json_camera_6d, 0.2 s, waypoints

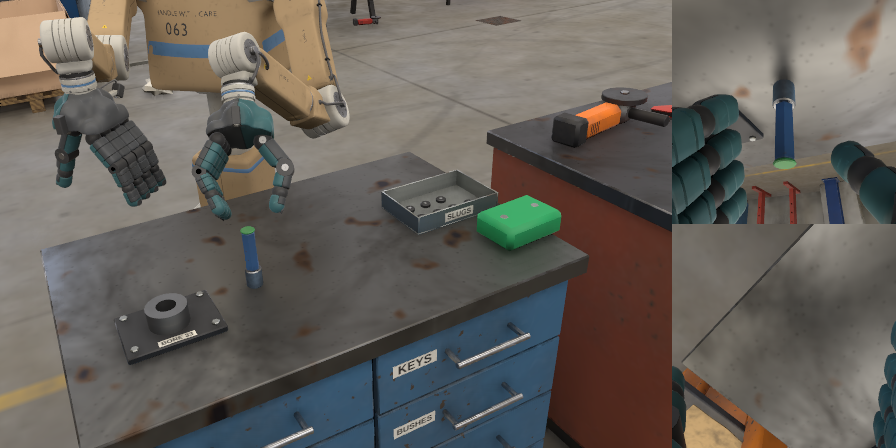R -447 -85 1206, 5 87 49, 95 10 -29, 156, tips 0 -96 181, 43 93 184, 14 93 184, -14 93 184, -43 93 184. L -158 -40 1107, 9 99 -8, 100 -9 4, 72, tips 0 52 181, 43 -45 184, 14 -45 184, -14 -45 184, -43 -45 184. Camera 1514, -6 -87 -49
{"right": {"position": [-0.447, -0.085, 1.206], "rotation": [0.303, -0.482, 0.822, 0.951, 0.104, -0.290], "gripper": 0.156, "thumb": [0.000, -0.096, 0.181], "index": [0.043, 0.093, 0.184], "middle": [0.014, 0.093, 0.184], "ring": [-0.014, 0.093, 0.184], "little": [-0.043, 0.093, 0.184]}, "left": {"position": [-0.158, -0.040, 1.107], "rotation": [-0.035, 0.084, 0.996, 0.995, -0.089, 0.043], "gripper": 0.072, "thumb": [0.000, 0.052, 0.181], "index": [0.043, -0.045, 0.184], "middle": [0.014, -0.045, 0.184], "ring": [-0.014, -0.045, 0.184], "little": [-0.043, -0.045, 0.184]}}

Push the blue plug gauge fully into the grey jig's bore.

{"right": {"position": [-0.447, -0.085, 1.206], "rotation": [0.302, -0.480, 0.823, 0.952, 0.103, -0.290], "gripper": 0.156, "thumb": [0.000, -0.096, 0.181], "index": [0.043, 0.093, 0.184], "middle": [0.014, 0.093, 0.184], "ring": [-0.014, 0.093, 0.184], "little": [-0.043, 0.093, 0.184]}, "left": {"position": [-0.158, -0.037, 1.107], "rotation": [-0.035, 0.084, 0.996, 0.995, -0.089, 0.043], "gripper": 0.063, "thumb": [0.000, 0.048, 0.181], "index": [0.043, -0.042, 0.183], "middle": [0.014, -0.042, 0.183], "ring": [-0.014, -0.042, 0.183], "little": [-0.043, -0.042, 0.183]}}
